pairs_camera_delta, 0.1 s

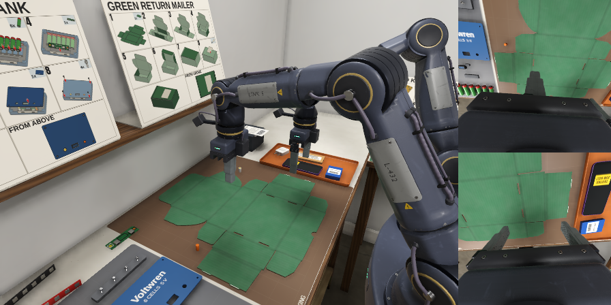R 224 28 967, 0 90 44, 51 -38 77, 110. L 3 64 796, 0 90 45, 52 -38 77, 0. Base. Camera 593, 0 -89 -45

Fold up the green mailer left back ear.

R: position x=-40 y=+47 z=+2 rotation rx=+0.0 ry=-0.1 rz=+0.3 | L: position x=-28 y=+37 z=+0 rotation rx=+0.0 ry=-0.1 rz=+0.1 grip=+1 | base forward=+0 left=+0 turn_left=+0.0
